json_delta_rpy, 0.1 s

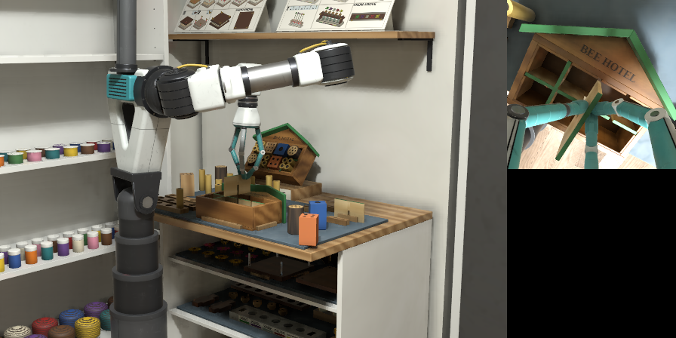R 330 -70 980, -6 -1 -100, 17 -98 0, 0, tips 0 -10 199, 3 3 198, -5 3 198. Base. Camera -899 -1743 1370, 59 79 -18, 80 -60 0

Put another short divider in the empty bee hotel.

{"arm": {"position": {"x": 0.9, "y": -0.4, "z": -2.0}, "rotation": {"roll": 0.1, "pitch": 0.6, "yaw": 0.3}, "grip": 0.17, "index": {"index_x": 1.0, "index_y": -0.8, "index_z": 0.4}}}
